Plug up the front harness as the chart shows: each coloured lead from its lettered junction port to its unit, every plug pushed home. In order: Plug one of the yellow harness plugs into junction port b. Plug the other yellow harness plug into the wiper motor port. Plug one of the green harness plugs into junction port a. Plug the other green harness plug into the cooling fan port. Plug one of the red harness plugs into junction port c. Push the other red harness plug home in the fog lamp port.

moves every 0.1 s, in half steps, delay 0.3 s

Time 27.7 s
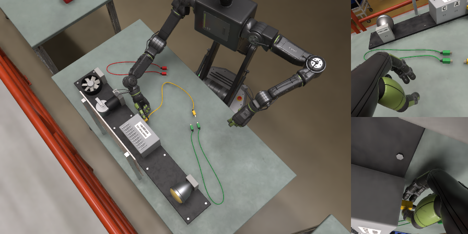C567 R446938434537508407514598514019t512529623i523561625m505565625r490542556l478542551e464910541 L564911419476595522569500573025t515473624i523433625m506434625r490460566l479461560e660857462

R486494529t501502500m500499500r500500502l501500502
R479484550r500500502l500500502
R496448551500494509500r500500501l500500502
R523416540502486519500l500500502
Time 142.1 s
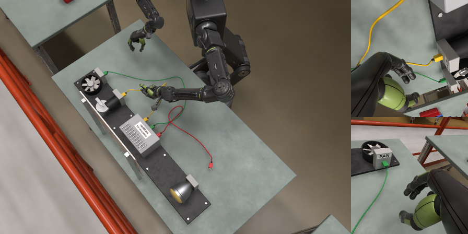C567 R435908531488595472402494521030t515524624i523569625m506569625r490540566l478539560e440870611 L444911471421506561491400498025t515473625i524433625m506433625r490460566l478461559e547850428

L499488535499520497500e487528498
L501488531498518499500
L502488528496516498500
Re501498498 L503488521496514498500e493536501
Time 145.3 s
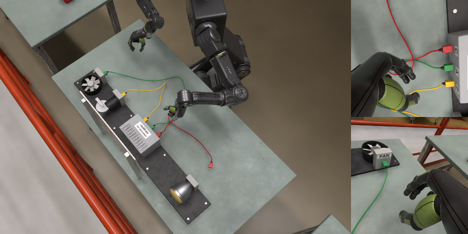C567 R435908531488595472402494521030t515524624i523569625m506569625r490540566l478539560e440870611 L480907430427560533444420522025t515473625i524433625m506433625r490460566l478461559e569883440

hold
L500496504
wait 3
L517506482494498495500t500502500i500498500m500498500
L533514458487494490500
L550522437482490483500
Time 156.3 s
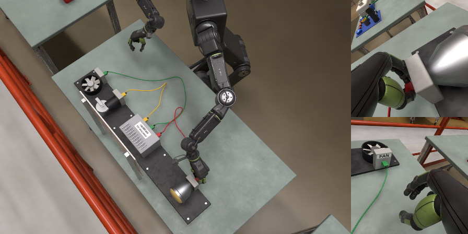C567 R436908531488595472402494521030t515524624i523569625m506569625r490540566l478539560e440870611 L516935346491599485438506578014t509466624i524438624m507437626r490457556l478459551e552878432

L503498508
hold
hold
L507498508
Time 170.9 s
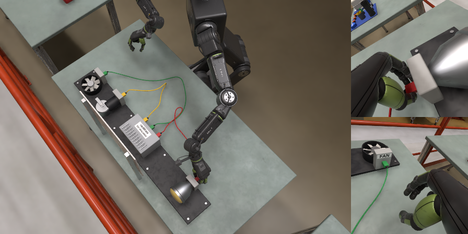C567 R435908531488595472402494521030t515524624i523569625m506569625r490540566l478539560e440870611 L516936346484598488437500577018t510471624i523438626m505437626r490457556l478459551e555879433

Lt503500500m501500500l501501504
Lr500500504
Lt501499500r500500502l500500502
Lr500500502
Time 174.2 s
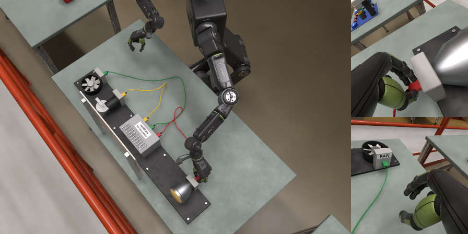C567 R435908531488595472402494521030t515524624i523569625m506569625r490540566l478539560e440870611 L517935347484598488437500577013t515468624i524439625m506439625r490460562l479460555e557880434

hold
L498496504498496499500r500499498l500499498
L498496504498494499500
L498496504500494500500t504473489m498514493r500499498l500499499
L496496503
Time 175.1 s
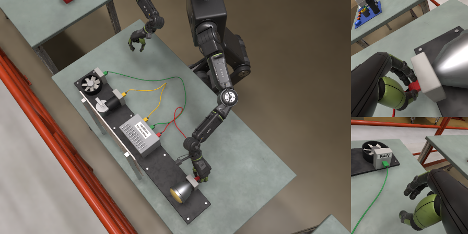C567 R435908531488595472402494521030t515524624i523569625m506569625r490540566l478539560e440870611 L517935348486598487433500575013t514467624i525439625m506439625r490458556l478458551e555880433

L485496495
L481496493
L480496491
L478496490t509473489m500515492
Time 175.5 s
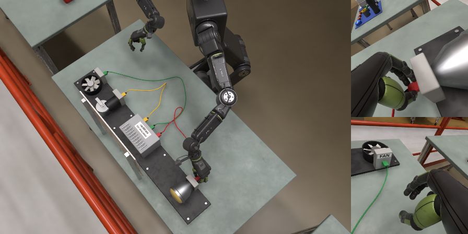C567 R436908531488595472402494521030t515524624i523569625m506569625r490540566l478539560e440870611 L517935347486598488433500574013t513467623i524440625m505438625r490457556l478458551e554879432

L477496492t508473489m501515493
L497500501500500500500 B500500500
hold
L496500500
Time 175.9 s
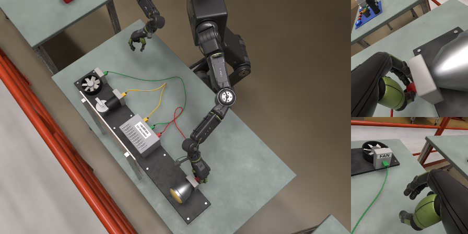C567 R436908531488595472402494521030t515524624i523569625m506569625r490540566l478539560e440870611 L516935346487598488433500574013t509467623i524440625m505438625r490457556l478458551e551878432

hold
hold
hold
L496498503
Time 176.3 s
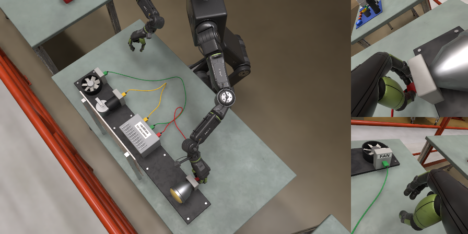C567 R436908531488595472402494521030t515524624i523569625m506569625r490540566l478539560e440870611 L516935346487599488432500574013t509467623i525440625m507438625r490457556l478458551e552878432

L501498507
L503500508
L506498507
L506498507
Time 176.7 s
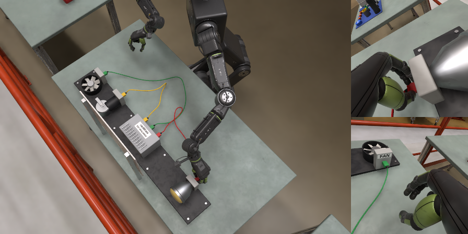C567 R436908531488595472402494521030t515524624i523569625m506569625r490540566l478539560e440870611 L516935346487598488433500574013t510467623i525440625m508438625r490457556l478458551e552878432

hold
Lt506473489i496514494
hold
hold
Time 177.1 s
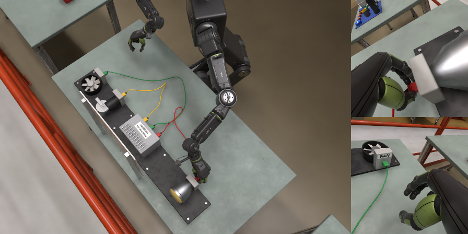C567 R435908531488595472402494521030t515524624i523569625m506569625r490540566l478539560e440870611 L517935347486598488433500574013t511467623i525440625m508438625r490457556l478458551e554879432

L508500511
L515500516
L519500520t506478491i498514495m498513494
L525502523
L523498522t503489495
L525498523t500515506i501495502m500496503r500501502l501501502
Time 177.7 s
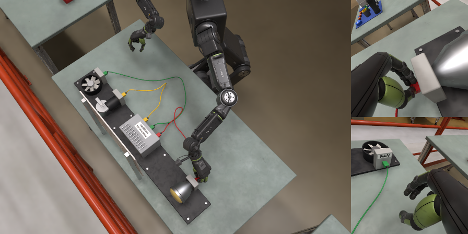C567 R435908531488595472402494521030t515524624i523569625m506569625r490540566l478539560e440870611 L517935348486598487433500574003t514460622i523443624m508440625r490457556l478458551e555880433

L516498517t500508505m500500503r501503510l501503509
Ll501502509
Lt499499502m500503501
Lt499498501m500505500
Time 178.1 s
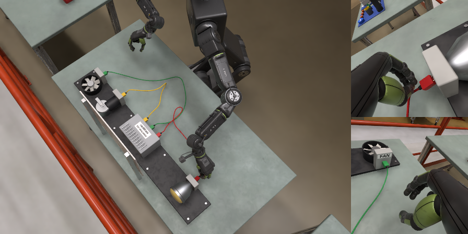C567 R435908531488595472402494521030t515524624i523569625m506569625r490540566l478539560e440870611 L523935352487598488433500574000t515453620i523446624m506446623r490457556l478459551e562883436

Lt499496501m500505500
Lt500495500m500505500
Lt500495499i500501500
Lt501487494i499507498m499508496r500500499l500500498
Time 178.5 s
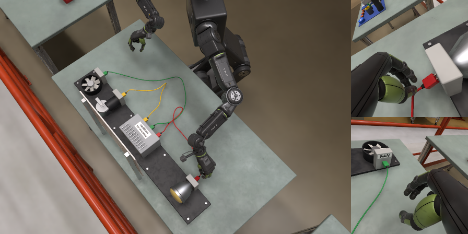C567 R435908531488595472402494521030t515524624i523569625m506569625r490540566l478539560e440870611 L523935353487598488433500574000t515458625i524441625m506447626r491460565l479461560e562883437

Lt502474489i497515496m498515492r500500497l500500497
Lt503468484i497517494m498518489l501500497
Lt502471486i497514494m498516490
Lt501484492i498507496m499506494
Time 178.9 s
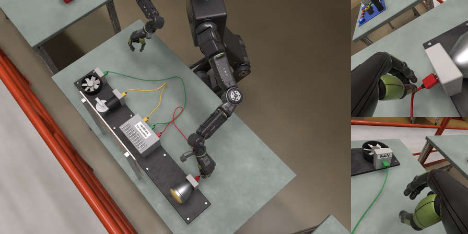C567 R435908531488595472402494521030t515524624i523569625m506569625r490540566l478539560e440870611 L523935353487598488433500574000t516456625i524443625m506449627r491460565l479461559e562883437

Lt499509500i499495499m501485502r499500502l500500502
Lt498528501i502487500m502473505
Lt497528502i501487501m501478505
Li500490501m499482503r500500502l500500501
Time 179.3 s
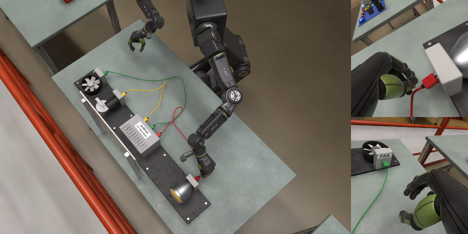C567 R435908531488595472402494521030t515524624i523569625m506569625r490540566l478539560e440870611 L523935353487598488433500574000t516448623i524444625m505459621r491460563l479461557e562883437

Ll500500501
hold
Lt501500500m500498499
Lt501500500
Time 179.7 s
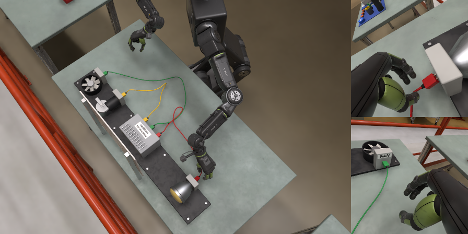C567 R435908531488595472402494521030t515524624i523569625m506569625r490540566l478539560e440870611 L523935353487598488433500574027t514475624i525430626m507434625r490460565l479461559e562883437

L501496503499500502500m501500500
L498498499494500508500
L493502497488498516500
L489504495483498521500
L488502492483500523500
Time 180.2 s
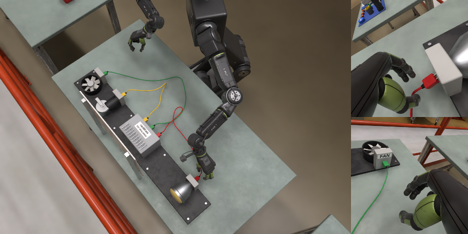C567 R435908531488595472402494521030t515524624i523569625m506569625r490540566l478539560e440870611 L523935353486598488433500574032t515477624i524429626m506429625r490460566l479461560e562884437

L488504492482500525500
L490504493483498523500
L491504496486498520500
L493504497488498516500
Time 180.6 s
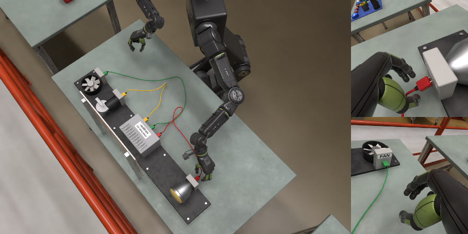C567 R435908531488595472402494521030t515524624i523569625m506569625r490540566l478539560e440870611 L520936350473593477432498574032t515477624i524429626m506430625r490460566l479461560e565889440

L495502497490500513500
L496500498494500508500
L500498500
hold
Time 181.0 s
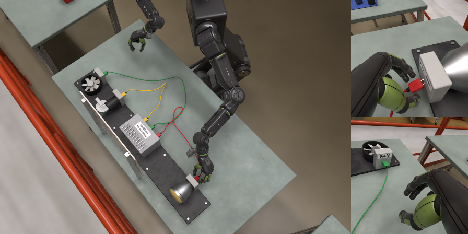C567 R435908531488595472402494521030t515524624i523569625m506569625r490540566l478539560e440870611 L518937348460585467432496573032t515477624i524429626m507430625r490460566l479461560e567894444

hold
Lt500495500i499507500m500505500
L501498503
Li500507500m500505500
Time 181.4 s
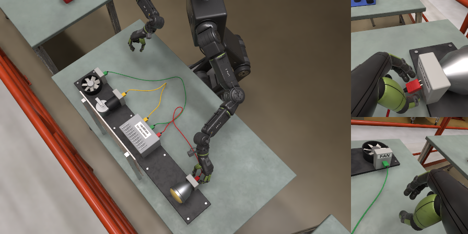C567 R435908531488595472402494521030t515524624i523569625m506569625r490540566l478539560e440870611 L517938348457583464432496573032t515477624i524429626m507430625r490460566l479461560e567896445

Lt500496500i500507499m500506499
Li500507500m500505500
Lt500496500i500502500m500505500
Lt500499500i500502499m500501500
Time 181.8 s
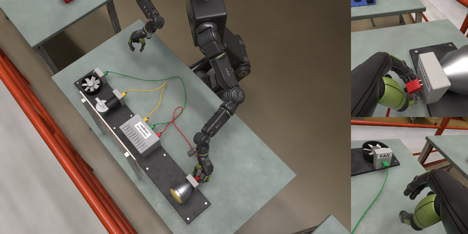C567 R435908531488595472402494521030t515524624i523569625m506569625r490540566l478539560e440870611 L517938348457583465432496573021t515472624i524436626m506435625r490460566l479461560e567896445

Lt501484495i498509496m499507496r500500498l500500499
Lt503469487i497517493m499514492r500500497l500500497
Lt505460479i496522490m499519489l501500497
Lt505462480r500500497
Lt505461480i496523490m498519490r500500497l501499498
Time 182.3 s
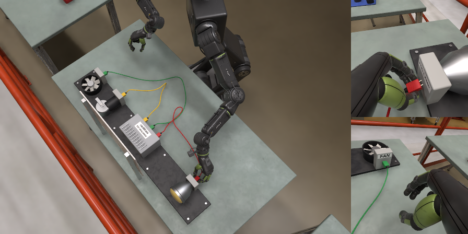C567 R436908530488595472402494521030t515524624i523569625m506569625r490540566l478539560e440870611 L517938348457583464432496573016t515470624i524439626m506438625r490460566l479461559e567896445

Ll501500498
Li495522491r500500497l500500498
Ll500500498
L497492501501502498500
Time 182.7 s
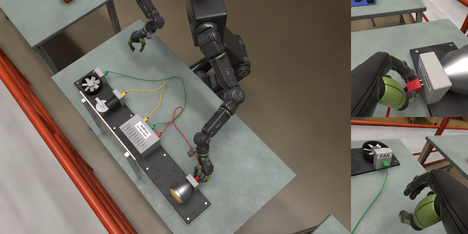C567 R436908531488595472402494521030t515524624i523569625m506569625r490540566l478539560e440870611 L517938348457583465432496573013t516468624i525440625m511439624r490460562l479460556e567896445

L497490501506502492500t505461480r500499497l500499498e492480483
L495488502510502487500e487472476
L495488502511502485500
L496486500511502485500t505461479m494520490r500499499l500499499
